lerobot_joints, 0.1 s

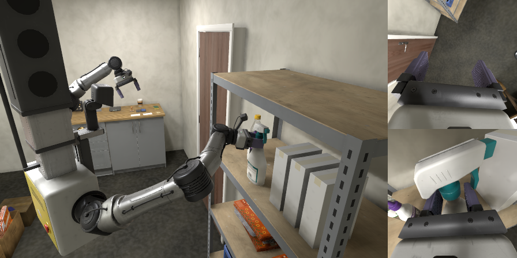R joints 135 48 -127 87 -141 77 86, 656 -478 194, 68 -71 -17, -72 -69 0, 47. L joints 149 36 -119 63 142 -99 105, 510 277 308, 21 -36 -91, -94 20 -29, 94. Torso joints 536. Base. Camera -213 -953 631, 66 66 -37, 70 -71 -1
{"right_j1.pos": 135.4, "right_j2.pos": 47.7, "right_j3.pos": -126.9, "right_j4.pos": 87.2, "right_j5.pos": -140.8, "right_j6.pos": 76.7, "right_j7.pos": 86.0, "right_grip.pos": 50, "left_j1.pos": 149.4, "left_j2.pos": 36.0, "left_j3.pos": -118.7, "left_j4.pos": 63.1, "left_j5.pos": 141.6, "left_j6.pos": -98.9, "left_j7.pos": 105.1, "left_grip.pos": 100, "t1.pos": 535.7, "forward.pos": 0.0, "left.pos": 0.0, "turn_left.pos": 0.0}

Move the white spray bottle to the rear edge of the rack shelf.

{"right_j1.pos": 135.4, "right_j2.pos": 47.7, "right_j3.pos": -126.7, "right_j4.pos": 87.1, "right_j5.pos": -140.5, "right_j6.pos": 76.7, "right_j7.pos": 86.1, "right_grip.pos": 8, "left_j1.pos": 149.4, "left_j2.pos": 36.0, "left_j3.pos": -118.7, "left_j4.pos": 63.1, "left_j5.pos": 141.6, "left_j6.pos": -98.9, "left_j7.pos": 105.1, "left_grip.pos": 100, "t1.pos": 535.7, "forward.pos": -0.2, "left.pos": 0.2, "turn_left.pos": 0.0}
